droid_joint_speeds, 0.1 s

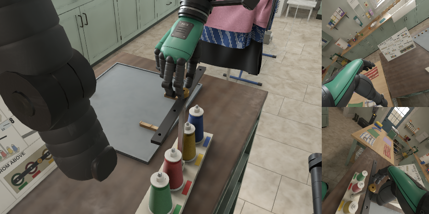R joints 94 28 -91 96 101 -53 -10, 440 71 286, -2 2 -100, 24 97 1, 31, tips 15 24 124, 23 70 126, 6 70 126, -10 41 64, -22 39 59. L joints 86 65 -21 79 65 -115 -2, 416 502 564, 0 1 -100, -100 0 0, 96, tips 15 12 123, 21 -106 124, 4 -106 125, -13 -107 122, -28 -104 102. Torso joints 413. Base. Camera 316 547 621, 27 -74 -62, -94 -34 -1

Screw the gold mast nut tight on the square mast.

[-0.32, -0.59, 0.43, -1.09, 0.79, -1.25, -2.38, 0.68, 0.000, 0.000, 0.000, 0.000, 0.000, 0.000, 0.000, 0.000, 0.000, 0.000, 0.000, 0.000, 0.000, 0.000, 0.000, 0.00, 0.00, 0.00, -0.01, 0.00, 0.01, -0.01, 0.00, 0.000, 0.000, 0.000, 0.000, 0.000, 0.000, 0.000, 0.000, 0.000, 0.000, 0.000, 0.000, 0.000, 0.000, 0.000, 0.000, 0.000, 0.000, 0.00]
